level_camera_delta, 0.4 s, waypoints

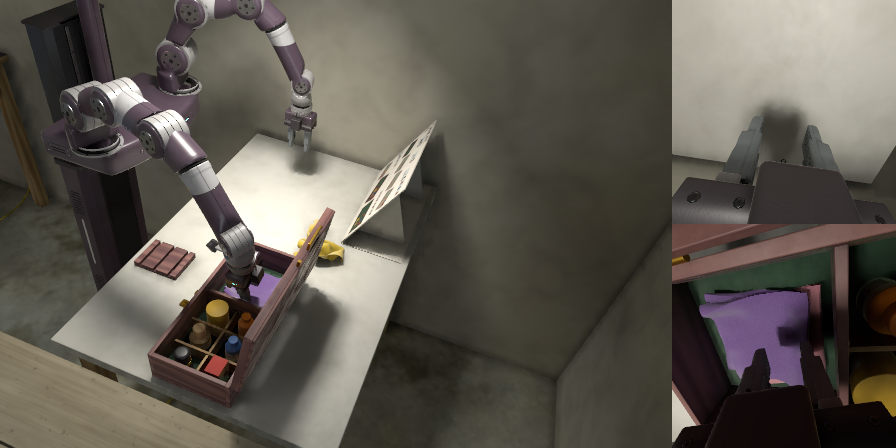R -116 996 865, 9 97 23, -34 25 -91, 34. L -25 927 1451, 1 100 0, -94 1 35, 44. Base. Camera 1060, 7 66 75, 99 -11 0

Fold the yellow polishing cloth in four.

R500471499488500504500 L500500500 B500500500
